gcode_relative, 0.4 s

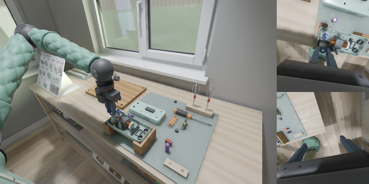R 564 -478 317, 0 0 -100, 0 -100 0, 110. L 514 102 146, -1 0 -100, 9 -100 0, 22. Base. Camera 263 -335 553, 60 59 -54, 67 -74 -7

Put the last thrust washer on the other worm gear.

T2 G91 G1 X1.3 Y1.4 Z-6.0 A0.0 B1.2 C0.0 S0.0
